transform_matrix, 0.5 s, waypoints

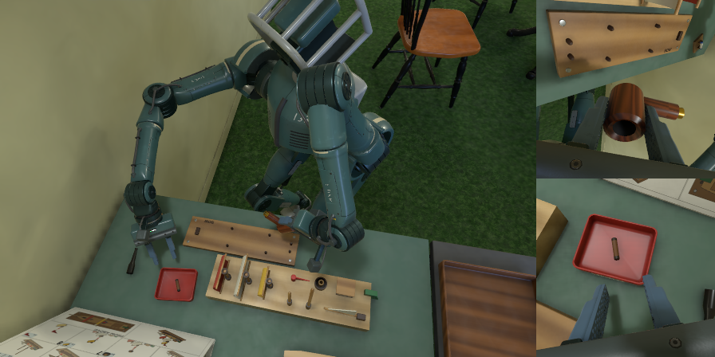R 608 16 69, 25 48 -84, 94 -32 11, 40. L 302 212 155, 14 -67 -72, 40 -63 66, 40. Base. Camera 544 471 962, -31 -43 -85, -76 65 -5
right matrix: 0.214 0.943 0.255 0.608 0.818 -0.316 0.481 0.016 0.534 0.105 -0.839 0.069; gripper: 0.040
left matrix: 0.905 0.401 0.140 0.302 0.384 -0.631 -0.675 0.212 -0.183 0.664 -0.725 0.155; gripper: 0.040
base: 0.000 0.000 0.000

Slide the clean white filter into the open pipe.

right matrix: -0.076 0.915 0.397 0.553 0.778 -0.195 0.597 -0.175 0.623 0.354 -0.697 0.065
left matrix: 0.905 0.402 0.140 0.302 0.384 -0.631 -0.674 0.212 -0.182 0.663 -0.726 0.155; gripper: 0.030
